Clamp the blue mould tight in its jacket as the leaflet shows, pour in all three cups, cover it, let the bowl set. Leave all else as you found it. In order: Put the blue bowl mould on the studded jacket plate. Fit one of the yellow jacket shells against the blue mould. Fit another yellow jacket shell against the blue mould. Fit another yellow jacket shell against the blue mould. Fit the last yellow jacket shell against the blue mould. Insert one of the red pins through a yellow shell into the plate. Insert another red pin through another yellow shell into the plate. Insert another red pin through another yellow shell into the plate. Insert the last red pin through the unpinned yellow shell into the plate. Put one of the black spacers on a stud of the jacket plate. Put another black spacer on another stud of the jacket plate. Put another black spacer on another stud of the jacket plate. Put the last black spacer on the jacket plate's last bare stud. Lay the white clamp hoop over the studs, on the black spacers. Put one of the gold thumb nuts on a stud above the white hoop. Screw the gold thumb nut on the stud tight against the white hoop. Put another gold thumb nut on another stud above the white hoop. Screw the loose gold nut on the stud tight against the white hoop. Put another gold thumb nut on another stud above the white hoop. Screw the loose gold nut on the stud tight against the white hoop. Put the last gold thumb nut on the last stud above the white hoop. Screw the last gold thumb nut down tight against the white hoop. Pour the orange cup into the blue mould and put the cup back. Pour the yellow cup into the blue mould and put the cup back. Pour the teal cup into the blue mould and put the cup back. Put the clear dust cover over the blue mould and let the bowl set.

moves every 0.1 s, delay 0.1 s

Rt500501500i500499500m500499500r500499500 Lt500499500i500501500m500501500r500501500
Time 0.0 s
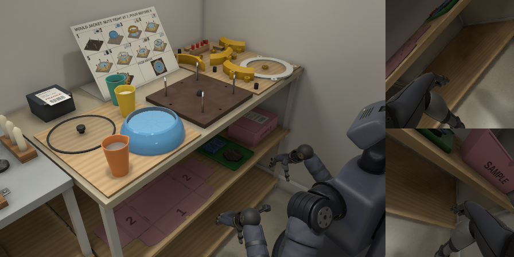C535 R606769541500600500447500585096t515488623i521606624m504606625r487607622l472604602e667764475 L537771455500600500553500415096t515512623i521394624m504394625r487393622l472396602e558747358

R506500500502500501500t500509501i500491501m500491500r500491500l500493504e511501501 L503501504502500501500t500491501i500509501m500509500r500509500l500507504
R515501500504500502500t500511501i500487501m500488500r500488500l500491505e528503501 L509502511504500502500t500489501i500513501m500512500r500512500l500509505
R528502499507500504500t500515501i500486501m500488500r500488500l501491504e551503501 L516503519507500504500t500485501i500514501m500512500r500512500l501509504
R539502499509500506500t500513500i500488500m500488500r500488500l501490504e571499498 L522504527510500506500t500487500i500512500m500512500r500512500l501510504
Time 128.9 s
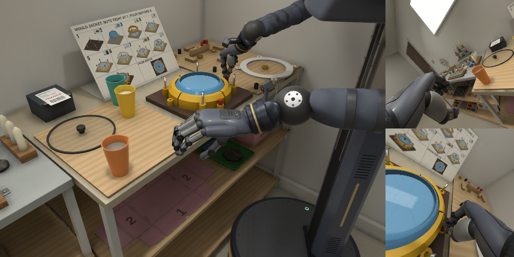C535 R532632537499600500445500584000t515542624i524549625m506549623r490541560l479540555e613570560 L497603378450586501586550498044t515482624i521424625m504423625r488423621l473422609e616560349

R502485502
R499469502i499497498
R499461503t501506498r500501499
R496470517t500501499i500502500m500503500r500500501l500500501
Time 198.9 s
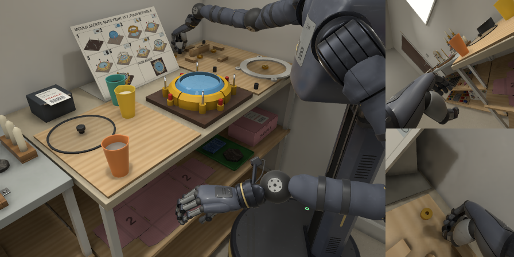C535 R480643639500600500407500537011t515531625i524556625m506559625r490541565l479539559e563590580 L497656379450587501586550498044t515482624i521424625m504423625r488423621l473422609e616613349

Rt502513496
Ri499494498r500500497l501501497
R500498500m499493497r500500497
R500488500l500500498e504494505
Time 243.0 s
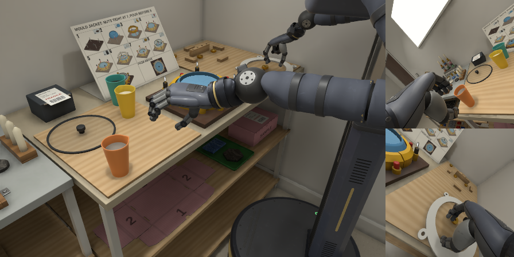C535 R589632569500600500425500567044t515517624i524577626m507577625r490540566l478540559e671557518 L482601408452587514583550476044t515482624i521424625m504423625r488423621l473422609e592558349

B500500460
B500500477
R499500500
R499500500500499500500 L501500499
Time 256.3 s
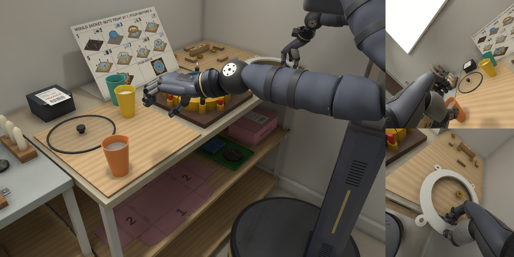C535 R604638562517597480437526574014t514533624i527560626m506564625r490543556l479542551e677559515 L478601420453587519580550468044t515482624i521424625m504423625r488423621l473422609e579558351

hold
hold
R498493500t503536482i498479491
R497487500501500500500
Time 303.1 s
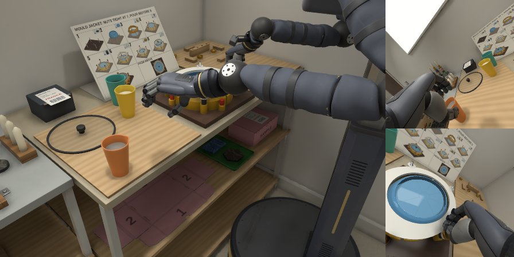C535 R536625522499600500445499584000t525547619i523554624m504555625r490543556l478542550e630585517 L478601420454587519580550468044t515482624i521424625m504423625r488423621l473422609e579558351

Rt494513494i497485494m499484492
Rt494514494
hold
Rt494515493i495484493m501486492
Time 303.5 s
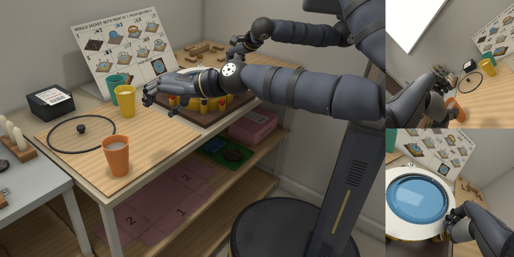C535 R536625522499600500445499584000t525547619i526554625m504550624r490543556l478542550e630585517 L478601420454587519580550468044t515482624i521424625m504423625r488423621l473422609e579558351

hold
Ri494483493m500487493
hold
Rt495515493
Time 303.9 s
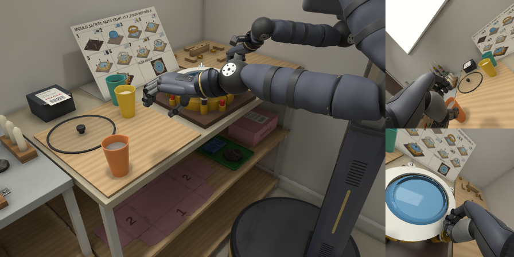C535 R536625522499600500445499584000t524548619i524555626m506548624r490543556l478542550e630585517 L478601421453587519580550468044t515482624i521424625m504423625r488423621l473422609e579558351

Ri497482492m498488493
Rt496516492i497481492
hold
Rt497517492i492483493m498489494
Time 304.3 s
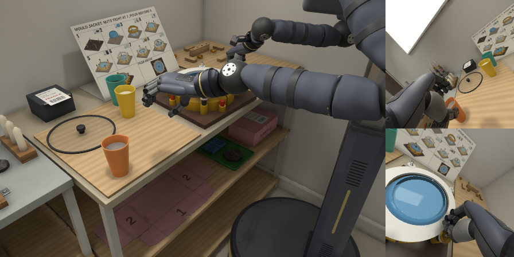C535 R536625522499600500445500584000t519549619i528551625m506545623r490543556l478542550e630585517 L478601421453587519580550468044t515482624i521424625m504423625r488423621l473422609e579558351

Rm498489494
Ri494484493
Rt502513493i501481493m499491495r500501499
Rt501509494i500483493m499494496
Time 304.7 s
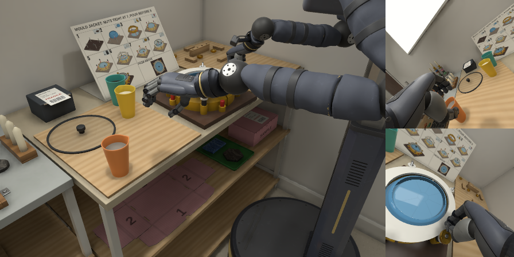C535 R537625522500600500445500584000t517550619i524553626m506544623r490543556l478542550e630585517 L478601420453587519580550468044t515482624i521424625m504423625r488423621l473422609e579558351

R499499497t499498499i499496498m499504500r500498502l500500502
R498498497t498484503i504506500m500516503r500496505l501498506
R498495497t497478504i502513501m500521504r500499507
R499493499i501512501m500519504r500499505l500499504
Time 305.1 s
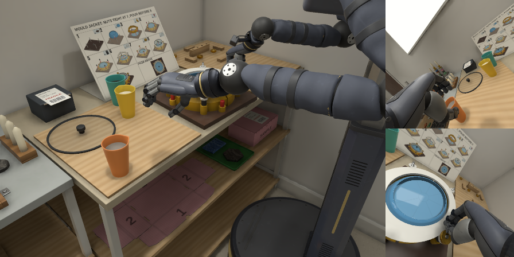C535 R536625521500600500445500583000t517544619i524556626m505551624r490540559l478540554e630585516 L478601420453587519580550468044t515482624i521424625m504423625r488423621l473422609e579558351

R501492499t498483504
R502491499t498483504i500504500m500506500r500500502l500500502e498500506
R501489499t500483502i500510499m500511500r500500502e496500510
R500488500t500488501i500509499r500500502e496500508
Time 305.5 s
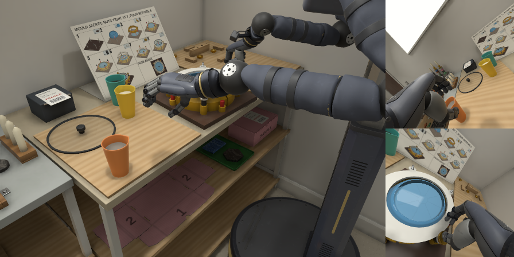C535 R536621521500600500445500583028t514524624i524568627m506567626r490541563l478540557e629586517 L478601420453587519580550468044t515482624i521424625m504423625r488423621l473422609e579558351

R500489500t501496500i500506499r500500502l500500501e496500504
R500492500t500501499m500501499e497500501
R500494500t500503500
R500496500t500502500i499499499m501500499l501499501
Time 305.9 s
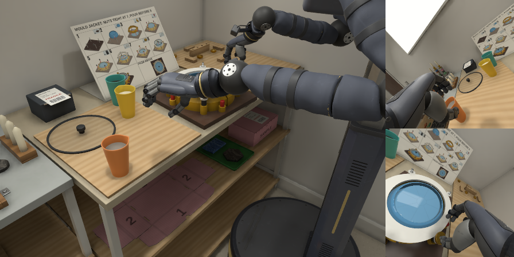C535 R536617521500600500445500583043t515517624i524575626m506575626r490540566l478540559e627586519 L478601420453587519580550468044t515482624i521424625m504423625r488423621l473422609e579558351

Rm501500500
hold
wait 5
B500500503
B500500514
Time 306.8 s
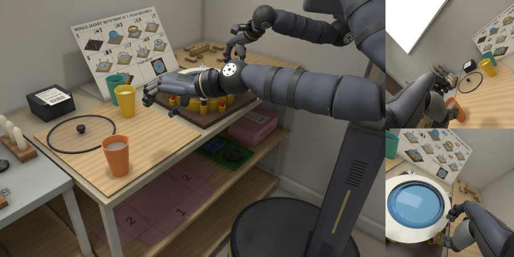C535 R536616521500600500445500583041t515519624i523574625m507574625r490540566l479539560e627586519 L478601420453587519580550468044t515482624i521424625m504423625r488423621l473422609e579558351

B500500531
R499500499 L500500499 B500500548
L501500498 B500500559
B500500565
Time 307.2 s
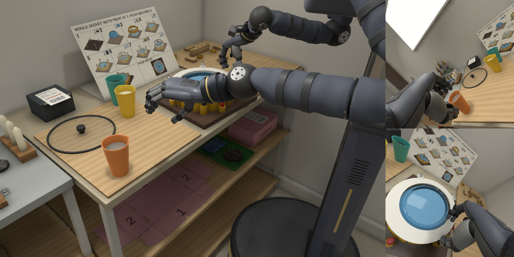C535 R531616515500600500438500578041t515519624i523574625m507574625r490540566l479539560e621586521 L481601410452587515583550475044t515482624i521424625m504423625r488423621l473422609e588558349

B500500566
R500500500500499500500 B500500563
B500500554
R500500501500500500500 B500500542
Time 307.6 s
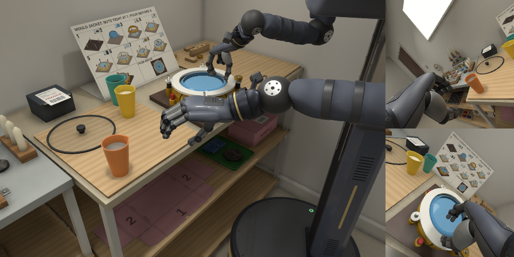C535 R519616499500600500423500564041t515519624i523574625m507574625r490540566l479539560e607586523 L492601387450587505586550492044t515482624i521424625m504423625r488423621l473422609e608557348

B500500526
L499500501 B500500510
R501500501
hold
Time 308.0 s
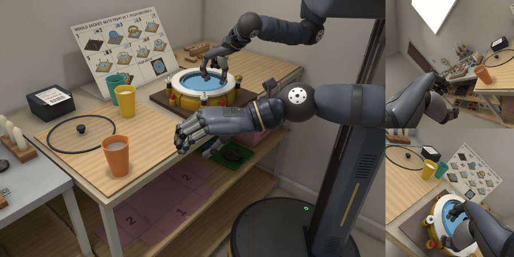C535 R516616492500600500418500557041t515519624i523574625m507574625r490540566l479539560e601586524 L498601377450586501586550499044t515482624i521424625m504423625r488423621l473422609e618558349

R500500501
hold
hold
R500500502
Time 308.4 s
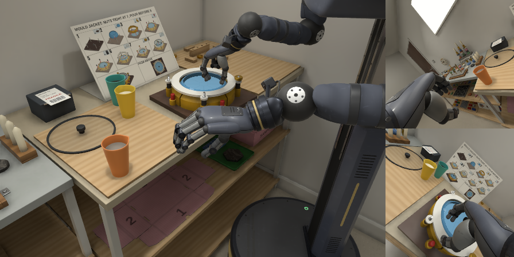C535 R516616492500600500418500557041t515519624i523574625m507574625r490540566l479539560e601586524 L498601378450587501586550499044t515482624i521424625m504423625r488423621l473422609e617558349

R499499512
R497498525500501500500
R496497539
R496497548500501500500
